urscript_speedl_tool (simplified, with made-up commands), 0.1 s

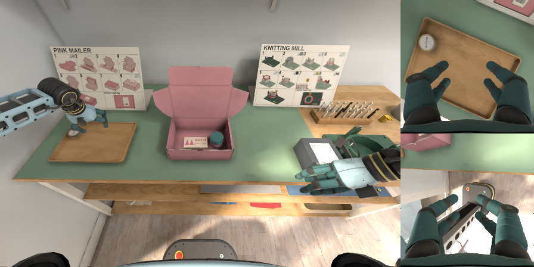R 300 422 160, -53 85 8, 85 53 5, 30, tips 19 -23 131, 19 23 131, -19 23 131, -19 -23 131. L -443 474 433, -19 93 31, 92 6 38, 66, tips 19 41 131, 19 -41 131, -19 -41 131, -19 41 131. Base. Head 0 51. Camera 1372, 0 78 63, 100 0 0

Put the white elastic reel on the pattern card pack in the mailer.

right: speedl(in_tool([0.000, 0.000, 0.000, 0.00, 0.00, 0.00]), a=5)
right: rq_move(187)
right: set_thumb([0.000, 0.000, 0.000])
right: set_index([0.000, 0.000, 0.000])
right: set_middle([0.000, 0.000, 0.000])
right: set_ring([0.000, 0.000, 0.000])
left: speedl(in_tool([0.170, -0.187, 0.105, 0.45, 0.18, -1.19]), a=5)
left: rq_move(104)
left: set_thumb([0.000, 0.000, 0.000])
left: set_index([0.000, 0.000, 0.000])
left: set_middle([0.000, 0.000, 0.000])
left: set_ring([0.000, 0.000, 0.000])
set_base([0.000, 0.000, 0.00])
set_head([0.00, 0.00])
